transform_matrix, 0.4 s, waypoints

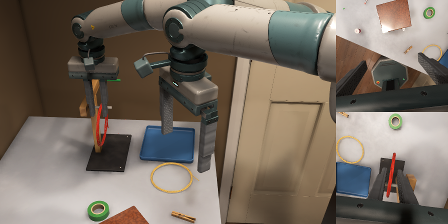R 639 -498 254, 0 1 -100, 83 -55 0, 26. L 591 -119 373, 0 0 -100, 0 -100 0, 128. Camera 917 354 840, -43 -71 -56, -86 51 1
right matrix: 0.552 0.834 0.001 0.639 0.834 -0.552 0.006 -0.498 0.006 -0.002 -1.000 0.254; gripper: 0.026
left matrix: 1.000 0.001 -0.002 0.591 0.001 -1.000 0.002 -0.119 -0.002 -0.002 -1.000 0.373; gripper: 0.128

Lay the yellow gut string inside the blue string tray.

right matrix: 0.645 0.764 0.002 0.583 0.764 -0.645 0.006 -0.476 0.006 -0.003 -1.000 0.284
left matrix: 1.000 0.001 -0.001 0.591 0.001 -1.000 0.000 -0.119 -0.001 0.000 -1.000 0.374
